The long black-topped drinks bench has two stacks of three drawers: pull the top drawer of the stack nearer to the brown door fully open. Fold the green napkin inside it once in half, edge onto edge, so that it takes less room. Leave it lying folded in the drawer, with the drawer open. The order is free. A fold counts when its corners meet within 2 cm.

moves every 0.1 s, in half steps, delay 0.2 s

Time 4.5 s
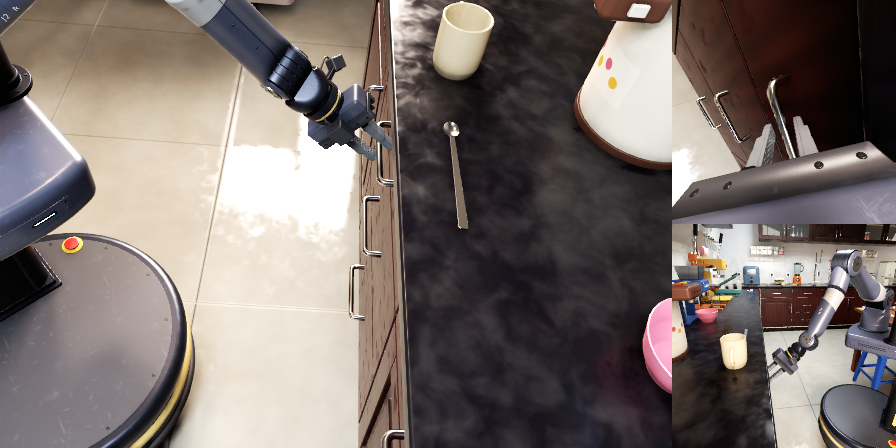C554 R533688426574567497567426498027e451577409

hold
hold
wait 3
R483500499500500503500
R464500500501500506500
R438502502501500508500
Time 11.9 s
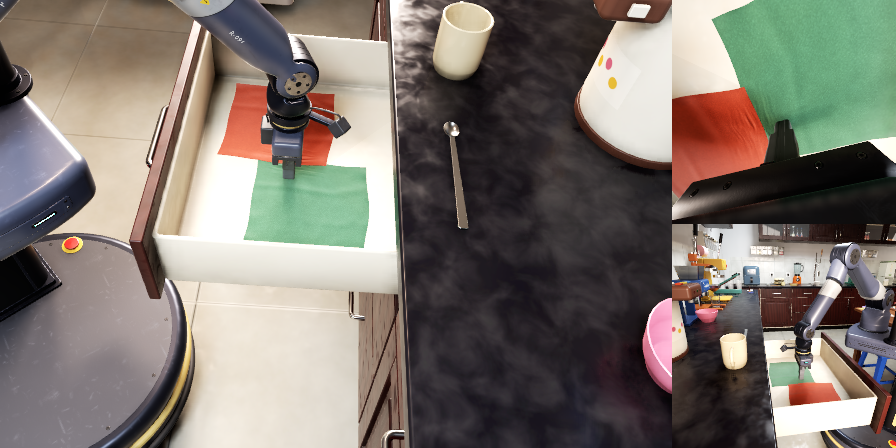C554 R492697419500600500496500400000e448568402

R479456446500542500500
R475464435500550500518
R473476428500554500500
R471488427500552500504
R471496424500552500500
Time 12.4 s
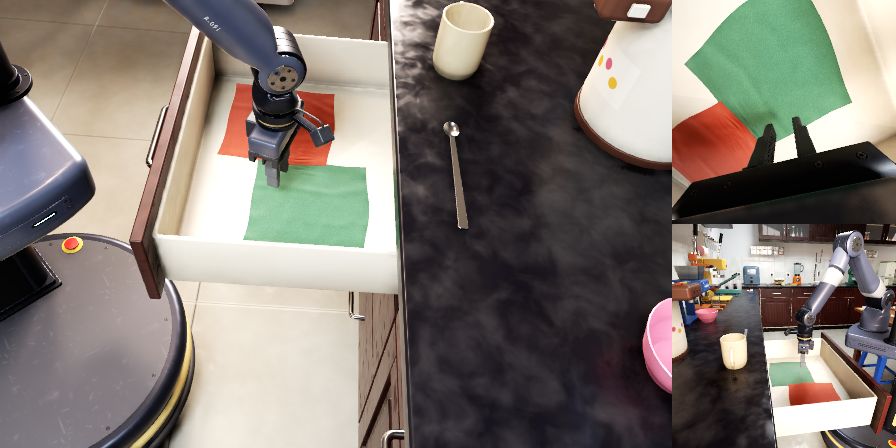C554 R487687405500600500457500410026e443557393

R470502425500550500500
R476502440500538500500
R484502459500526500500
R492500478
R496498492500504500500
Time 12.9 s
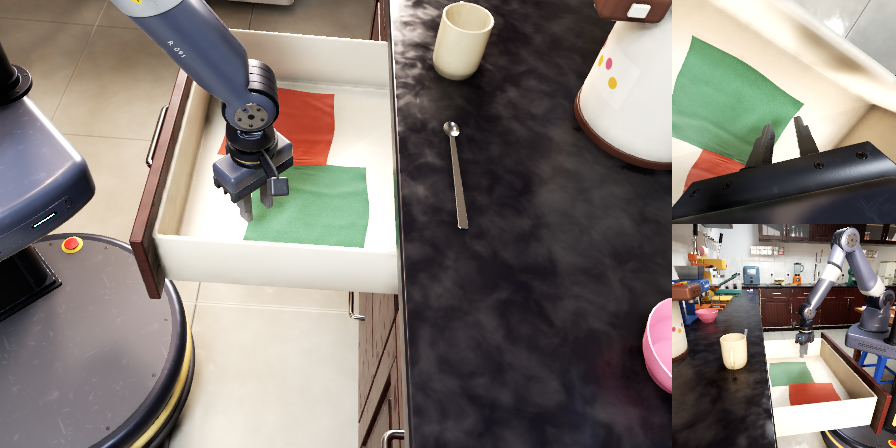C554 R480687388500600500425500434030e441554383

hold
hold
R497522498500502500500
R494546495500504500500
R495554493500504500500
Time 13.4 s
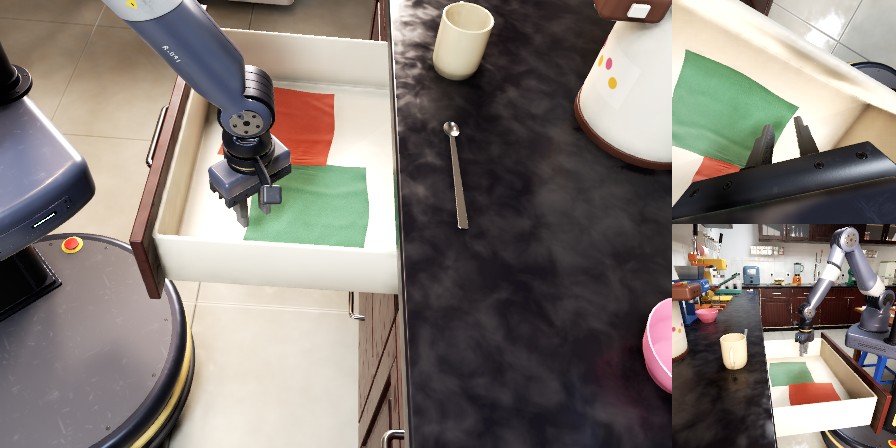C554 R480689387500600500424500435030e443555382

R495548493
R497536498500502500500
R498524499
R498512499
hold
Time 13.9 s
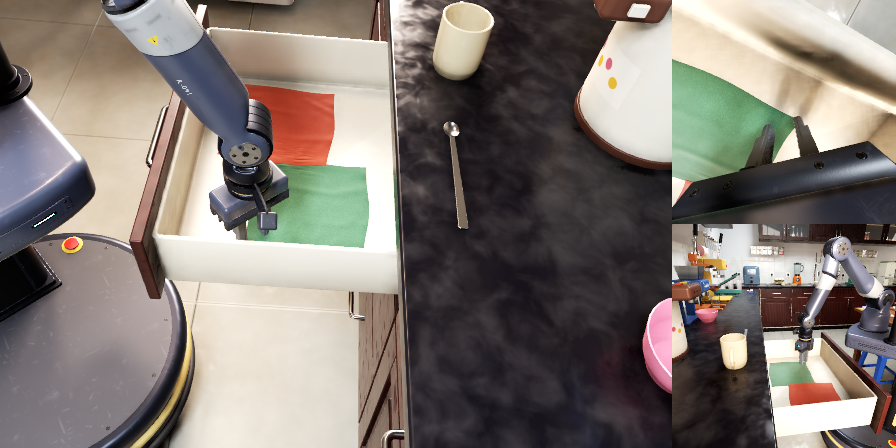C554 R479700386500600500422500437030e449563382

R498504499500500500503
R498504499500500500503
hold
R497504500500500500497
hold
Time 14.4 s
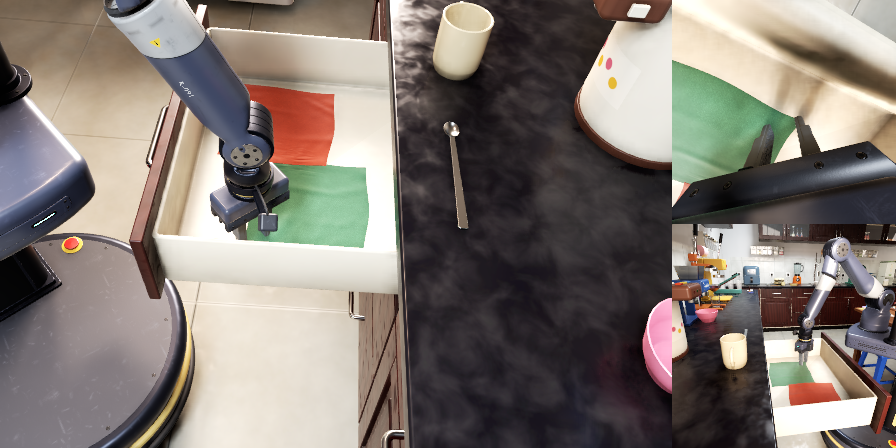C554 R479700386500600500422500438033e449563382

hold
R499504502501500498494
R502504504501500498490
R506504505500500500490
R506504505500500500490
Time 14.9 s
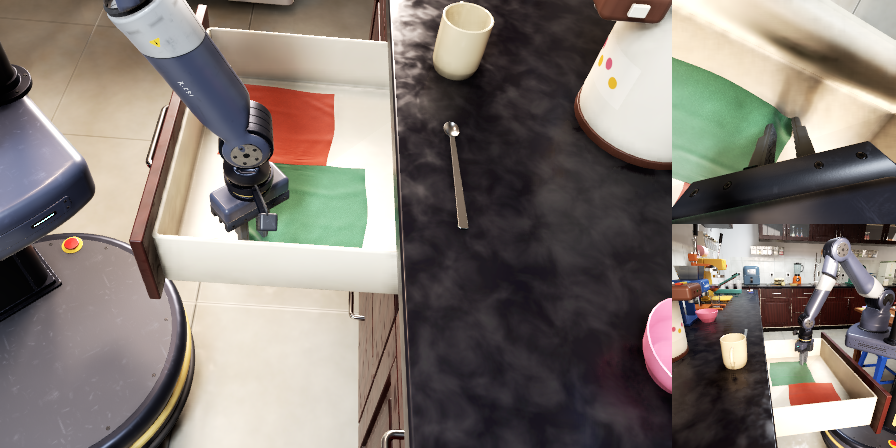C554 R479700386500600500422500438021e449563383

R503504505501500498494
R503504505501500498495
R505504507
R505504507
R502502504
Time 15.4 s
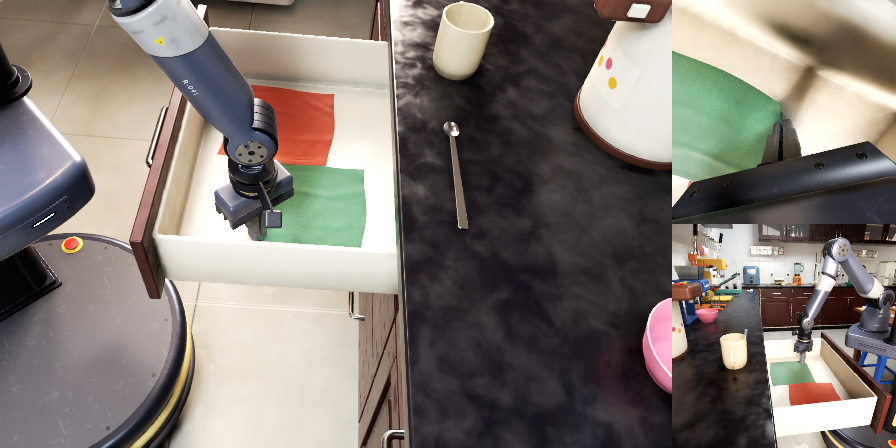C554 R481700388500600500422500438002e450563383

R499498502
R499488504500498500500
R500476510500496500500
R501454524500490500500
R503436538500480500500
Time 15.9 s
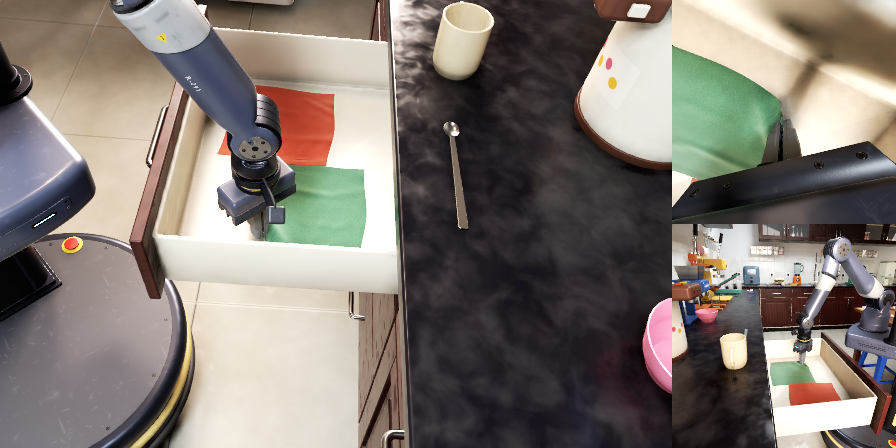C554 R482698389500600500423500436002e448562384

R505432552500464500500
R507436562500452500500
R507454562500444500500
R507470559500440500500
R506484553500438500500
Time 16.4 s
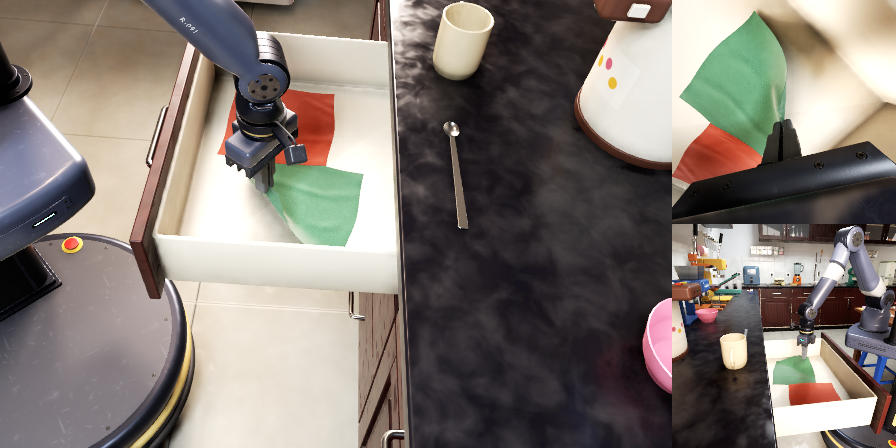C554 R484682403500600500450500413002e439553391

R506492551500438500500
R505498545500440500500
R504500544500438500500
R504504541500440500500
R503510538500442500500
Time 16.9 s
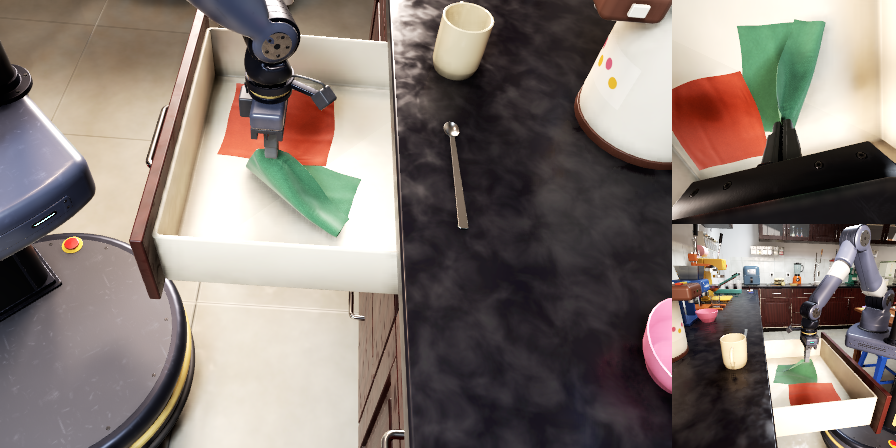C554 R486680417500600500506500400002e438554398

R504510531500452500500
R501506521502466501500
R500502513503482500500
R499500504501494498500
R498498499
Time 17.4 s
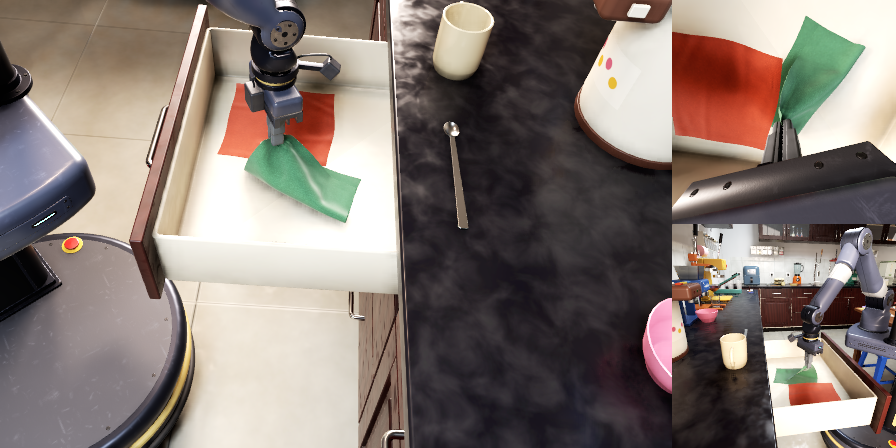C554 R487682424500600500543501410002e439557403

hold
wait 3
R497498498
hold
hold
hold
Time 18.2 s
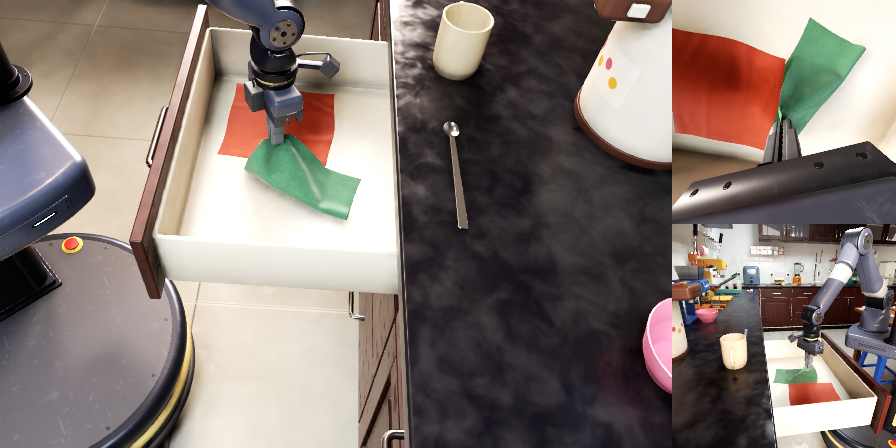C554 R486682424500600500543500410002e439557403

hold
R501512508500498500500
R502526520500496500500
R501530524500496500500
R501526521500496500500
R499514512
hold
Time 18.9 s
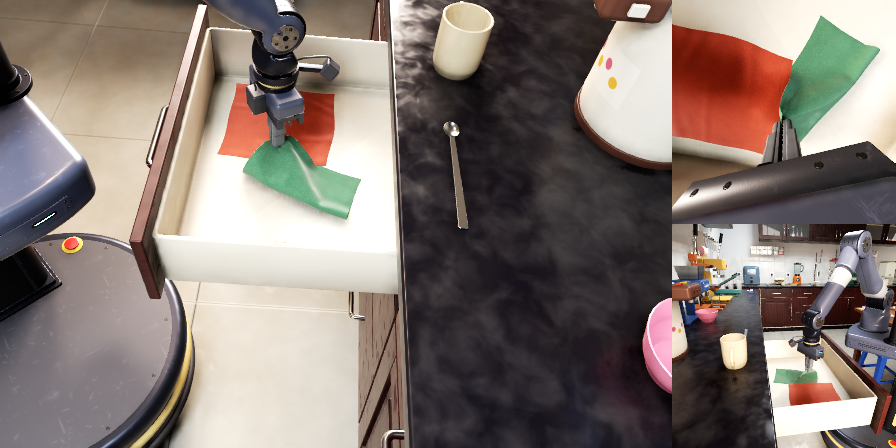C554 R487687428500600500545500411002e442562406

hold
R500498500
R500502500
R496518505500502500500
R493536509500506500500
R491544511500508500500
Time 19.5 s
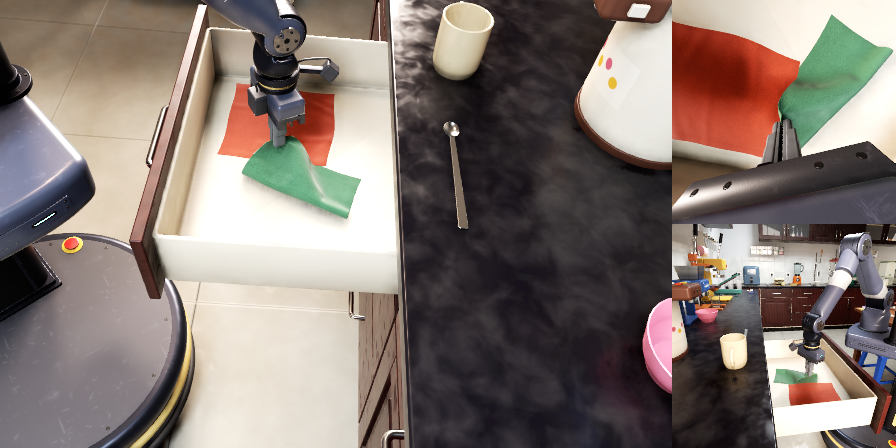C554 R487689429500600500546500411002e443563407

R491540511500506500520
R493524505
hold
hold
hold
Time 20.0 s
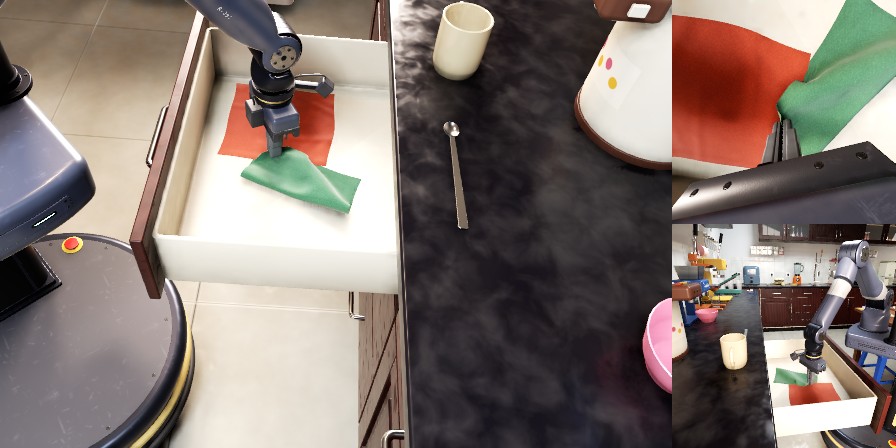C554 R485698431499600500542500409002e445569410

hold
hold
hold
R498494499
R498474499503502500500
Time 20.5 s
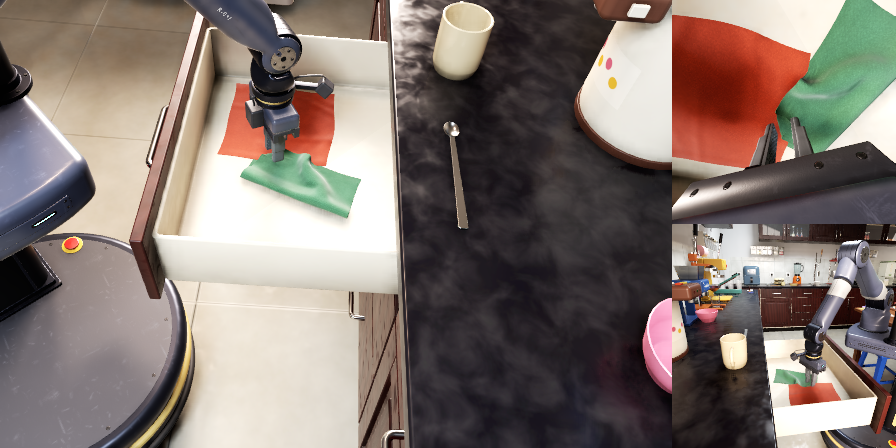C554 R485698431500600500542500409022e445569410

R501456496504502501478
R509468479506500502500
R513494467506500502500
R510522475506500502500
R503540492505500504500
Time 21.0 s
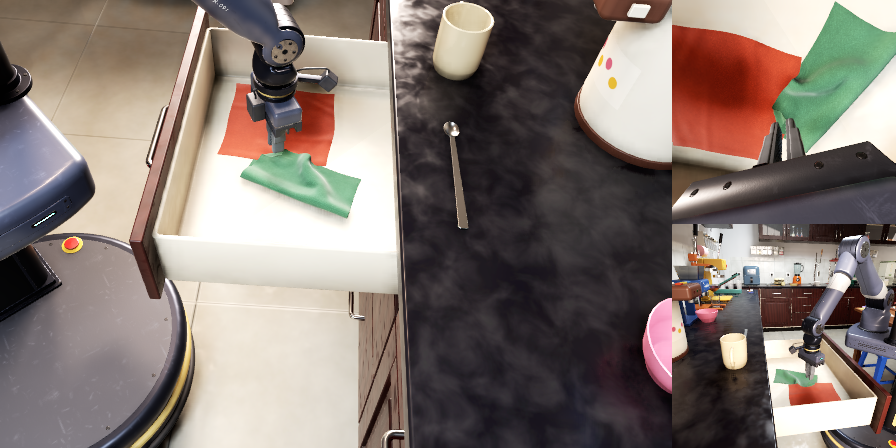C554 R487692428498600504541504409000e444564405

R500538500
R497524500500500500514
R496510505
R493502509501500498524
R492500514
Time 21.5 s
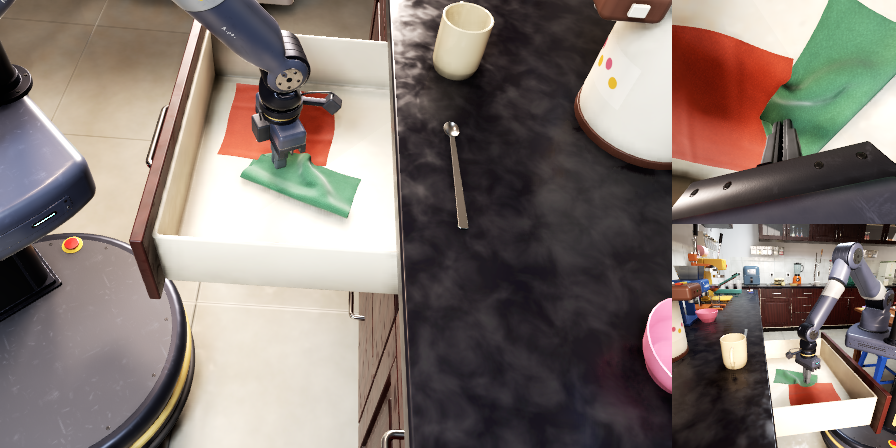C554 R487700427497600506541507409012e448570406

R492500514500500500520
R492500514
R491500511
R494500508
hold
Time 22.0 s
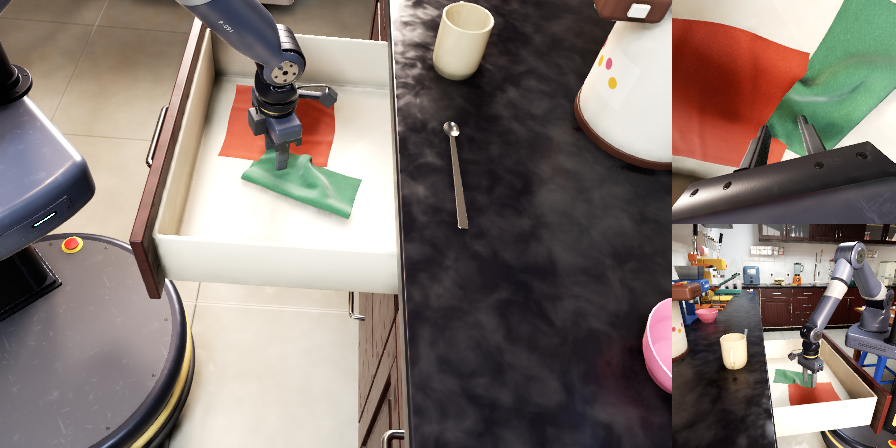C554 R486699431497600506541506409041e447570408

hold
hold
R498472499
R502448494500494500517
R514450478498474499500
R527472463497452498529
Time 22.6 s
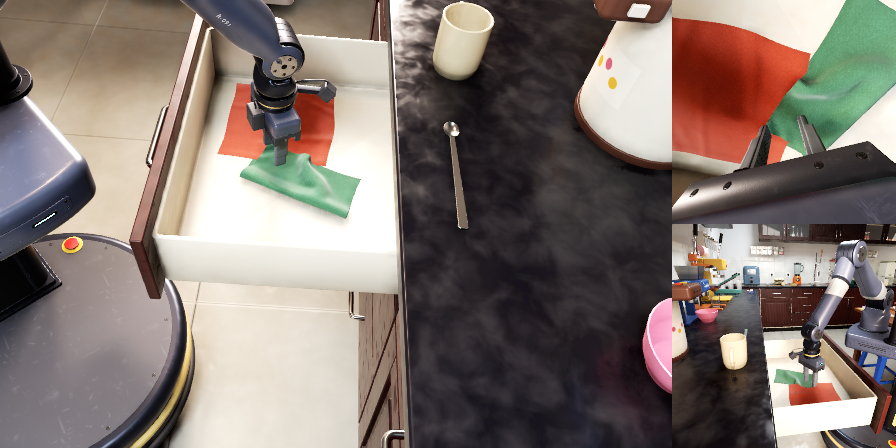C554 R486694431497600506543506410046e445566407

R534486453495442496500
R538494448495440496523
R543504445497442495500
R544514441497444495506
R532528456497462498500
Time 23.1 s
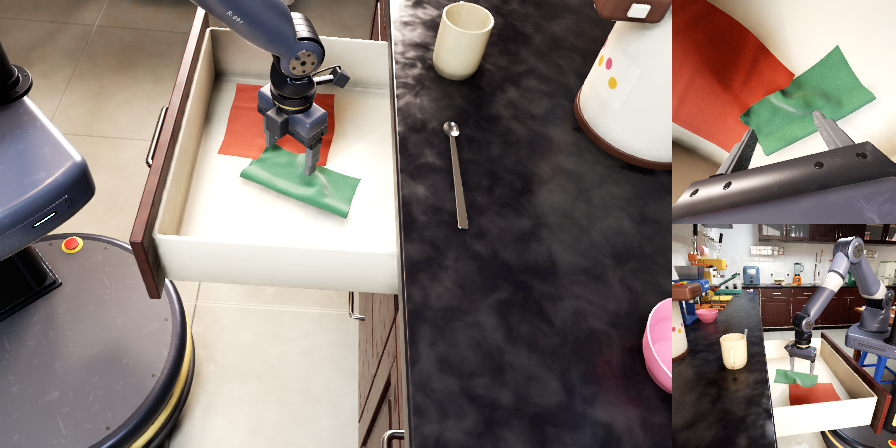C554 R495691419498600502581502442087e447566400

R517540475497480498500
R505540491498492499500
R500530497
R498514499
R497504500
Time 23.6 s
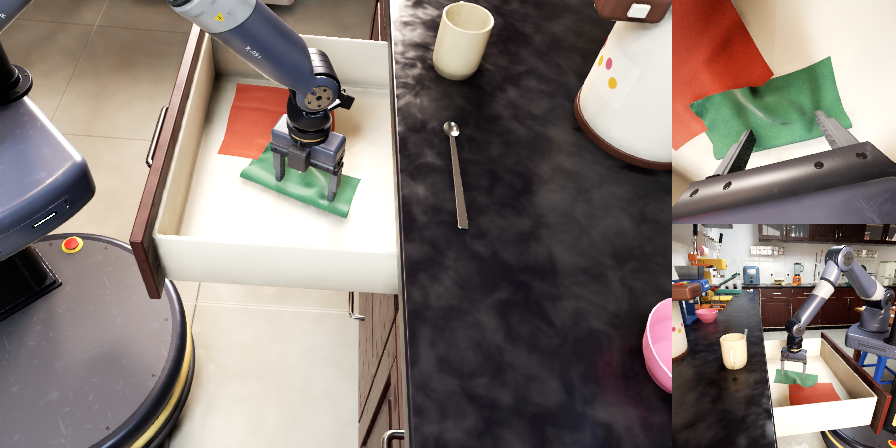C554 R500700412499600500591500459088e453573398

hold
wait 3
R497502488
R498502473
R497502462
R495502458
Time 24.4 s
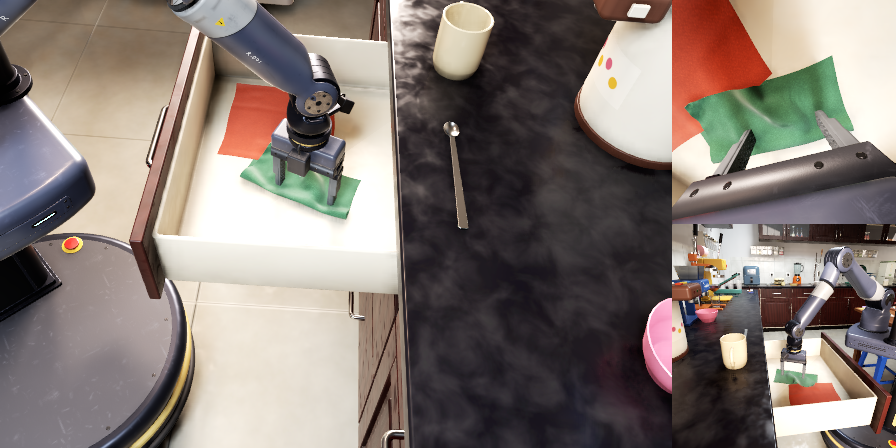C554 R500700410499600500591501459088e453573396

R495502455
R496502456
R498502463
R497502472
hold
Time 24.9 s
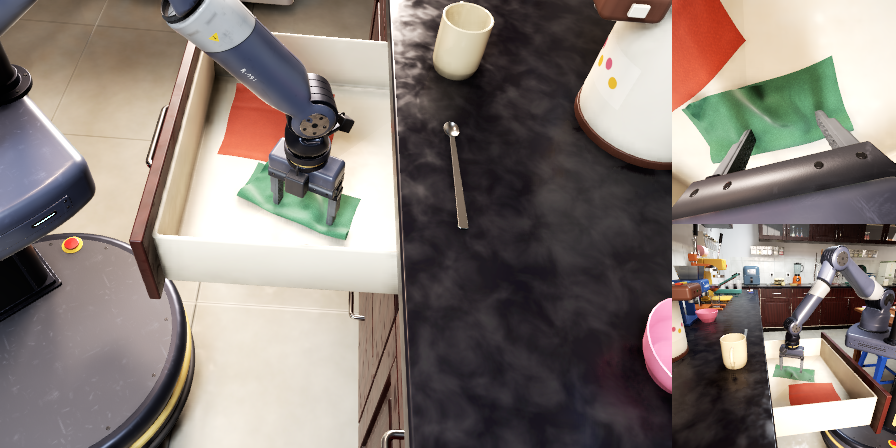C554 R500700399500600500591501459088e454571390

R498502493
hold
hold
R497476500
R495454503500504500490
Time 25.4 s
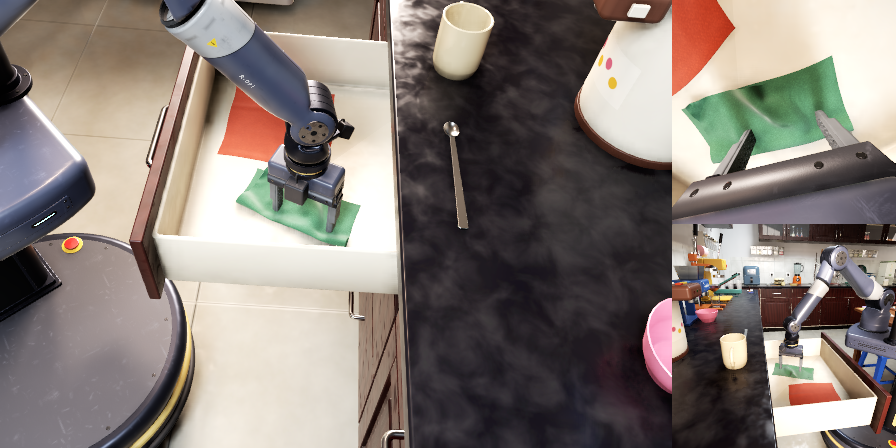C554 R500700397499600500591501459088e454571389

R484452520500520500485
R472468539500538500469
R464480553500550500500
R460492558500554500476
R457500561501554498500
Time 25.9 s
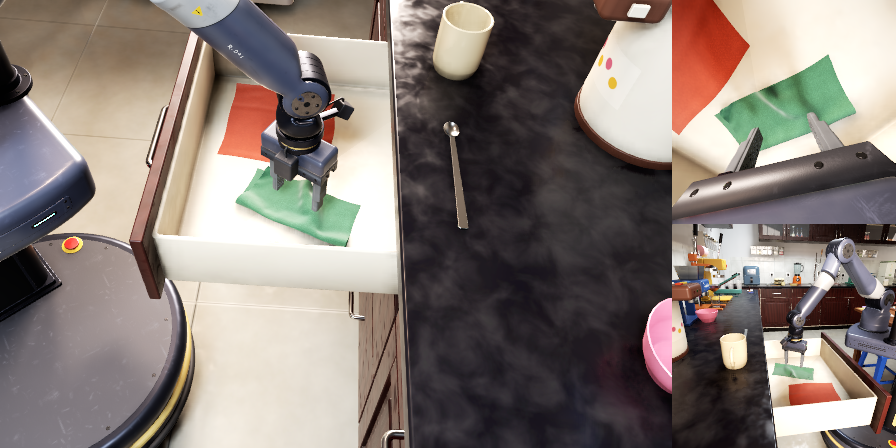C554 R494691405499600500578500437058e448563393

R456506562500552500490
R464506553500544500500
R472506539502532501500
R484502520502518501500
hold
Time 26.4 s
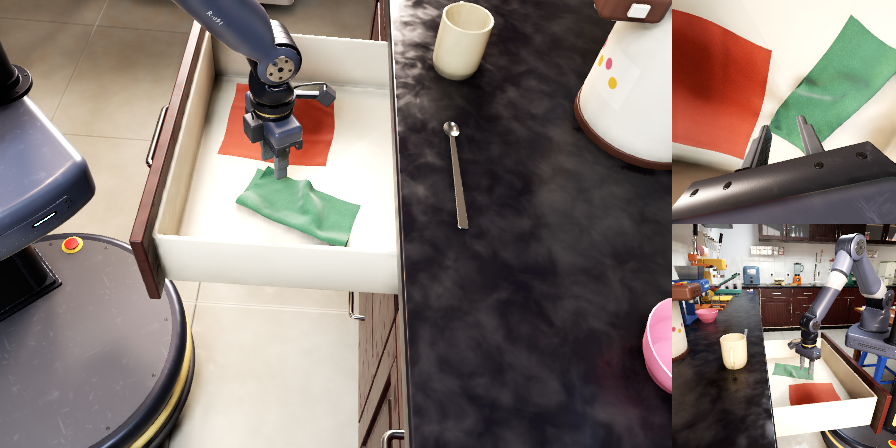C554 R485692419500600500545500411039e444562402

hold
hold
R500514497501502498500
R500530497501504498500
R500534497500504500500
R500524497500504500500
